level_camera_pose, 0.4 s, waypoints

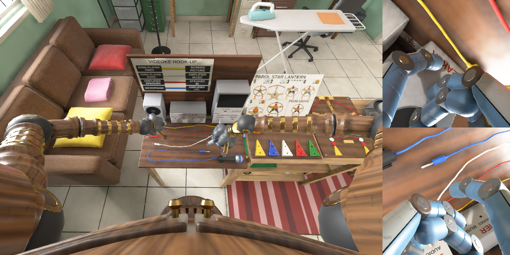R 124 856 390, -40 91 12, -43 -30 85, 0, tips 0 21 147, 20 0 178, 0 -24 107, -20 0 179. L -226 961 581, 4 81 58, 2 58 -81, 0, tips 0 -21 146, 20 0 179, 0 24 107, -20 0 179. Base. Head 0 60. Camera 1009, 0 87 49, 100 0 0
R531714348460591512457470585000t500500500i500500500m500500500r500500500 L443740395504581558502558419000t500500500i500500500m500500500r500500500 B500500500 E500500

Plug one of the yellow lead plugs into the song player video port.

R512715349452588500436465569000t500508489m500498506 L444747398504581559502559419000t500493491m500502506r500499500 E501500
